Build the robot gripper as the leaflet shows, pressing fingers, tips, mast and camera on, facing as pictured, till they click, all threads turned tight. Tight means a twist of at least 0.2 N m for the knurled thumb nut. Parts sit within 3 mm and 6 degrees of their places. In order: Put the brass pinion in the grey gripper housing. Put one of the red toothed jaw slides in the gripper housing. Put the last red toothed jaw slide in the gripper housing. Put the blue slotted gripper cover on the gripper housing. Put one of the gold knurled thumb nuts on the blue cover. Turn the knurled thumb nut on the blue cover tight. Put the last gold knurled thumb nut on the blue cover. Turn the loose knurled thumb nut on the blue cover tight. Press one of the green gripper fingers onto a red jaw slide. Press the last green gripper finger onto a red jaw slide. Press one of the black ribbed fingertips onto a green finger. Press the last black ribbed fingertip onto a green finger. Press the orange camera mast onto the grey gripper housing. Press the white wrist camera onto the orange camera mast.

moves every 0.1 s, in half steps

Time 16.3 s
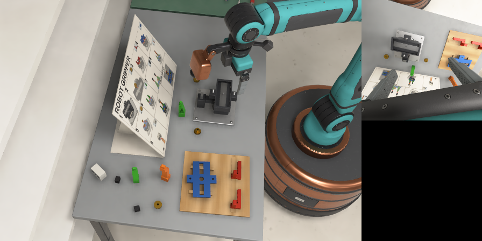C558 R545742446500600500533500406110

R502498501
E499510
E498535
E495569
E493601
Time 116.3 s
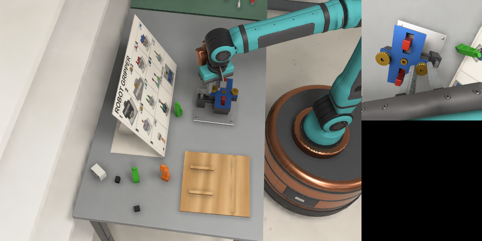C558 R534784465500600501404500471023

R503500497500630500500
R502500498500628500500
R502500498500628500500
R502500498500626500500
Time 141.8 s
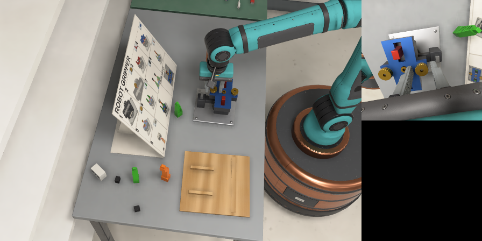C558 R534785465500600500400500504038

R498466500500502500500
R486454495500512500500
R466454489500526500500
R429464478500550500500
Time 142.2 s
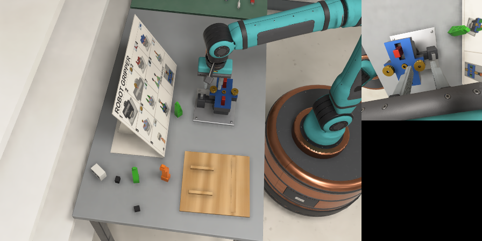C558 R532778464500600500401500511038

R400484471500572500500
R382508465500586500500
R384528465500588500500
R407544472500578500500
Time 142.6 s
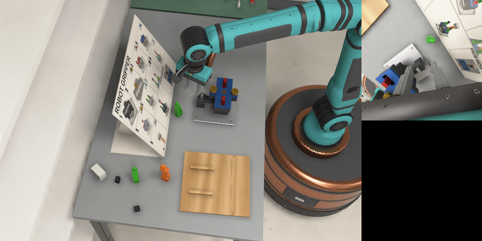C558 R513778459500600500417500555038

R432550478500562500500
R463544487501540502500
R483532495500520503500
R496516499
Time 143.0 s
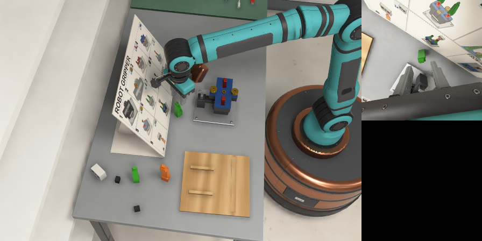C558 R503786456500600500437500577038

R503504500499502502500
R503500500
hold
hold
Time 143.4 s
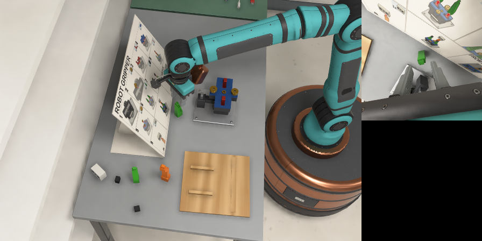C558 R503787456500600500438500578038

hold
hold
R501508498500504500500
R501522498500508500500
R501538498500508500500
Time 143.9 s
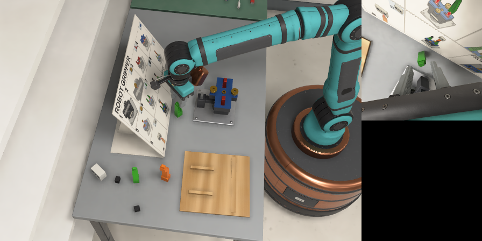C558 R503790455500600500440500580038

R500546500
R502544501
R502538501
R503526500
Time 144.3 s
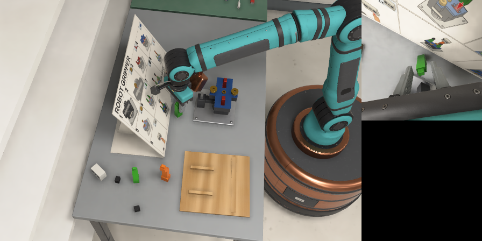C558 R503798456500600500441500581038

R501518498
hold
hold
hold
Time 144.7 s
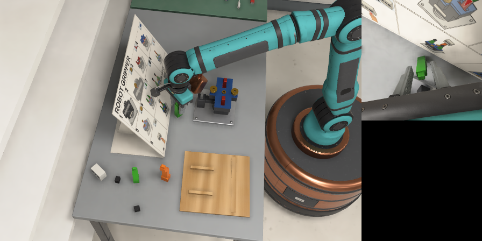C558 R503800455500600500441500581038

R503496500500500500462
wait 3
R502498501
hold
hold
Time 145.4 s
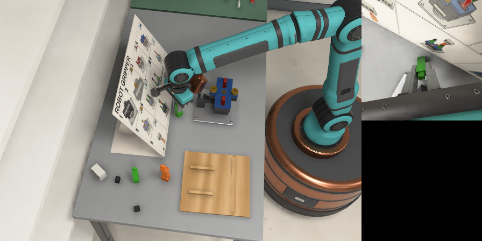C558 R503800455500600500441500580017

hold
hold
R503500500
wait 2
R503488500
R504478501
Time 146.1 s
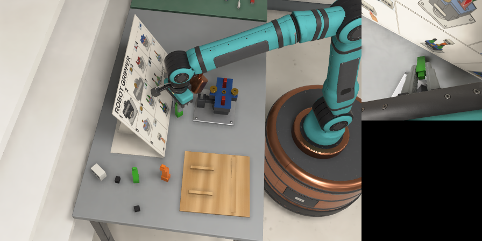C558 R503800455500600500441500581017

R514468505
R526464512500498500500
R533458519500492500500
R535450526500482500500
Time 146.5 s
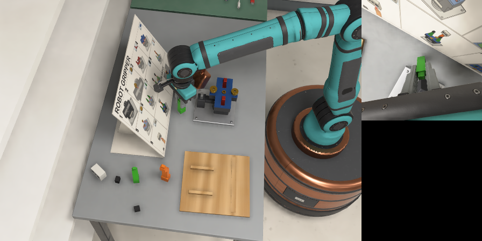C558 R506794457500600500439500580017

R535440534500474500500
R536432542500466500500
R545422548500460500500
R554418553500452500500
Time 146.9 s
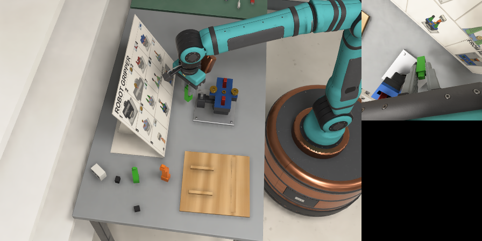C558 R512783464500600499425500566017

R575414554501448501500
R592418551503444500500
R607430539502444499500
R611448524502446499500
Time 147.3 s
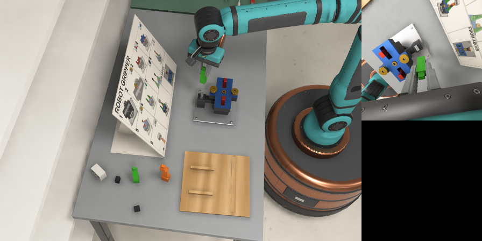C558 R527768473500600500407500538017

R604470505500454500500
R588486493500464500500
R559500490
R533508494500490498500
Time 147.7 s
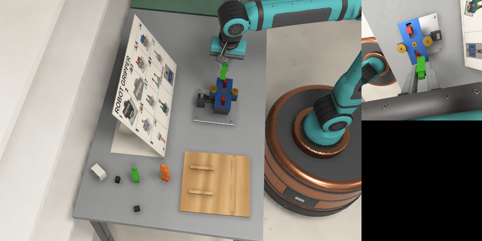C558 R543765473499600500401499514017

R516510498
R506504499
hold
hold
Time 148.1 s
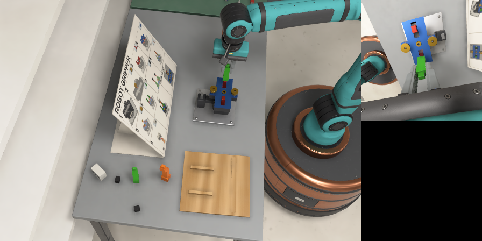C558 R545766473500600500401500513017

hold
R502498500
R502502498500496502500
R502504498
R502508500
R502508500
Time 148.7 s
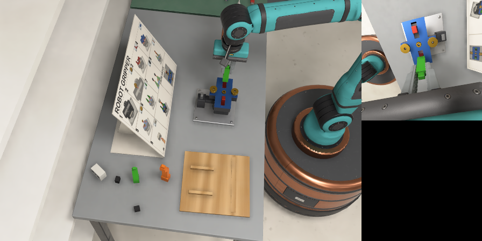C558 R545768473500600500401500511017

R502510500
R502510500
R502510500
R502508500
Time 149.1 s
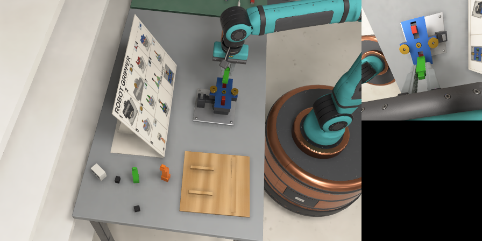C558 R545770473500600500401500511017

R502508500
R502508500
R502510500
R502510500
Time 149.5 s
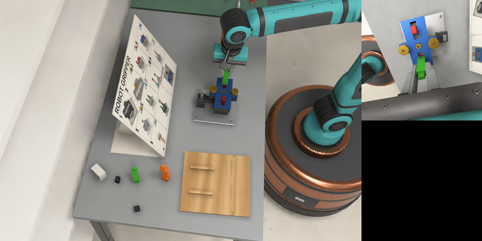C558 R545772473500600500401500511017

R502510500
R502510502
R502510502
R502514502
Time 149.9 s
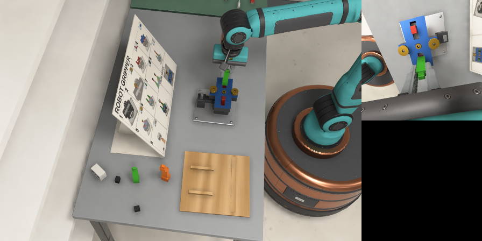C558 R545772473499600500401499511017

R502516500
R502520500
R502498500
hold
